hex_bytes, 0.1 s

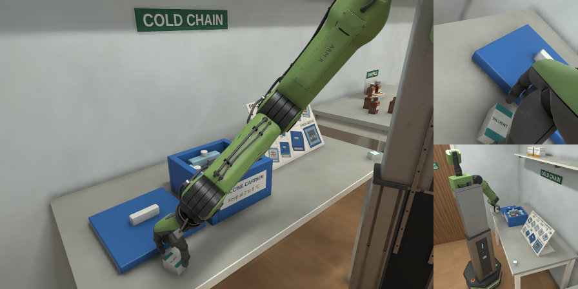R -126 504 503, 3 100 0, -81 3 58, 41, tips 15 8 125, 15 86 126, 7 43 75, -10 40 66. Base. Camera 548, -1 39 92, 100 4 0

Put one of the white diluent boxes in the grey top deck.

8017FF8358008008009E9800800800800800800800800800800800800800800800
